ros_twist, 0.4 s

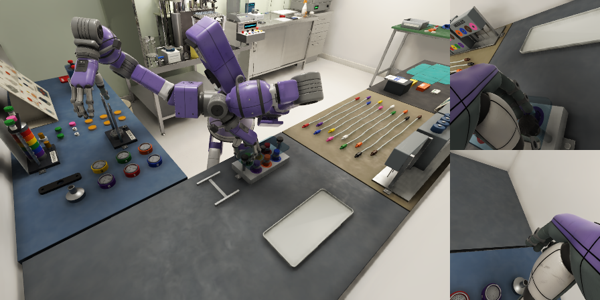R 402 -418 307, 0 0 -100, 100 0 0, 96, tips 15 -12 123, 21 106 124, 4 106 125, -13 107 122. L 385 69 100, 0 0 -100, -13 -99 0, 33, tips 15 -23 124, 23 -71 125, 6 -71 125, -10 -40 66. Base. Camera 1034 27 672, -77 -4 -64, -6 100 1

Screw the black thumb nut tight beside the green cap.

right_twist: {linear: {x: 0.000, y: 0.000, z: 0.000}, angular: {x: 0.00, y: 0.00, z: 0.00}}
right_gripper: {position: 0.096}
right_thumb: {thumb_x: 0.000, thumb_y: 0.000, thumb_z: 0.000}
right_index: {index_x: 0.000, index_y: 0.000, index_z: 0.000}
right_middle: {middle_x: 0.000, middle_y: 0.000, middle_z: 0.000}
right_ring: {ring_x: 0.000, ring_y: 0.000, ring_z: 0.000}
left_twist: {linear: {x: 0.000, y: 0.000, z: -0.001}, angular: {x: 0.00, y: 0.00, z: -0.11}}
left_gripper: {position: 0.021}
left_thumb: {thumb_x: 0.000, thumb_y: -0.010, thumb_z: 0.000}
left_index: {index_x: 0.000, index_y: 0.013, index_z: 0.000}
left_middle: {middle_x: 0.000, middle_y: 0.013, middle_z: 0.000}
left_ring: {ring_x: 0.000, ring_y: 0.000, ring_z: 0.000}
cmd_vel: {linear: {x: 0.000, y: 0.000}, angular: {z: 0.000}}
